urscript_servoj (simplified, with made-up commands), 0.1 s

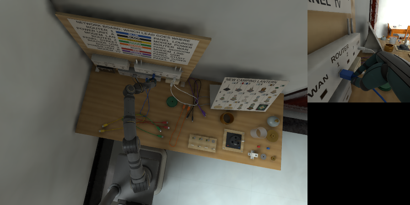R joints -22 51 -9 56 124 -61 -30, 702 42 199, 72 -8 -69, -5 -100 6, 0, tips 11 32 103, 14 45 105, 5 37 55. Torso joints 505. Base. Camera 321 -19 1356, 19 2 -98, 18 -98 1
servoj([-0.3880, 0.8840, -0.1520, 0.9779, 2.1603, -1.0621, -0.5274])
rq_move(255)
set_thumb([0.011, 0.032, 0.103])
set_index([0.014, 0.045, 0.105])
set_middle([0.005, 0.037, 0.055])
set_torso([0.505])
set_base([0.000, 0.000, 0.0000])

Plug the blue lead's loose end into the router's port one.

servoj([-0.3757, 0.9348, -0.1418, 0.8946, 2.1699, -1.0750, -0.5565])
rq_move(254)
set_thumb([0.014, 0.045, 0.099])
set_index([0.017, 0.030, 0.099])
set_middle([0.005, 0.038, 0.054])
set_base([0.000, 0.000, -0.0001])
